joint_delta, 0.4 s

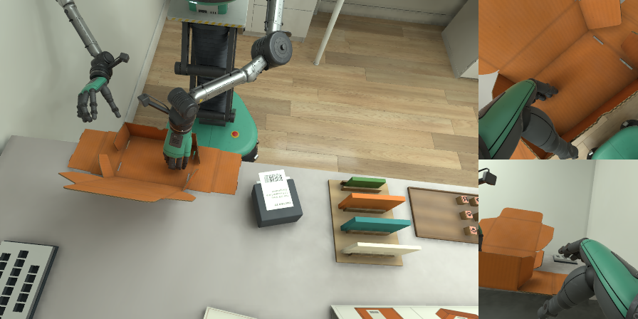R joints -1 74 -44 113 94 47 -8, 460 -270 903, 76 42 -50, 63 -25 74, 96, tips 15 -12 123, 21 105 125, 4 106 125, -13 107 121, -28 104 102. L joints 61 7 -56 65 47 -85 36, 538 -26 894, -44 -5 -90, -88 19 42, 96, tips 15 10 123, 21 -105 124, 4 -107 125, -12 -107 121, -28 -103 103. Torso joints 299. Base. Camera 964 166 1689, -45 1 -89, -9 99 6

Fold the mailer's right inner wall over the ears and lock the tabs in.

R445286506445502733357500t500500501i500502500m500500500r500499500l500499500 L498494500478508498492500t500498500i500499500m499498501r500500500l500499499
